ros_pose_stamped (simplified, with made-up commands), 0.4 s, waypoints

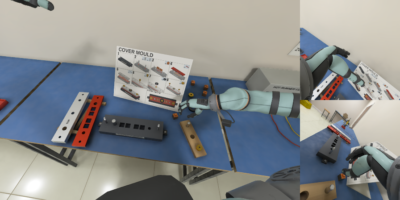R 369 -268 120, 10 28 -95, 60 74 28, 26, tips 12 20 104, 21 58 105, 6 59 106. L 459 97 511, 41 -75 -52, -86 -51 7, 81, tips 13 10 103, 18 -89 104, 3 -89 105. Base. Head -16 45. Camera 124 -24 581, 60 -19 -77, -27 -96 3
right_pose: {position: {x: 0.3690, y: -0.2677, z: 0.1196}, orientation: {x: 0.323, y: 0.934, z: 0.152, w: 0.001}}
right_gripper: {position: 0.0258}
right_thumb: {thumb_x: 0.0123, thumb_y: 0.0201, thumb_z: 0.1040}
right_index: {index_x: 0.0205, index_y: 0.0582, index_z: 0.1053}
right_middle: {middle_x: 0.0056, middle_y: 0.0587, middle_z: 0.1055}
left_pose: {position: {x: 0.4593, y: 0.0968, z: 0.5113}, orientation: {x: 0.767, y: -0.415, z: 0.410, w: 0.267}}
left_gripper: {position: 0.0806}
left_thumb: {thumb_x: 0.0127, thumb_y: 0.0103, thumb_z: 0.1033}
left_index: {index_x: 0.0178, index_y: -0.0890, index_z: 0.1043}
left_middle: {middle_x: 0.0034, middle_y: -0.0895, middle_z: 0.1053}
base: {forward: 0.0000, left: 0.0000, turn_left: 0.000}
head: {pan: -0.277, tilt: 0.781}

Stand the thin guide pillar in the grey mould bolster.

right_pose: {position: {x: 0.3556, y: -0.3022, z: 0.1038}, orientation: {x: 0.258, y: 0.965, z: 0.045, w: 0.009}}
right_gripper: {position: 0.0260}
right_thumb: {thumb_x: 0.0122, thumb_y: 0.0202, thumb_z: 0.1040}
right_index: {index_x: 0.0205, index_y: 0.0579, index_z: 0.1053}
left_pose: {position: {x: 0.4608, y: 0.0976, z: 0.5105}, orientation: {x: 0.767, y: -0.415, z: 0.410, w: 0.268}}
base: {forward: 0.0001, left: 0.0001, turn_left: 0.000}
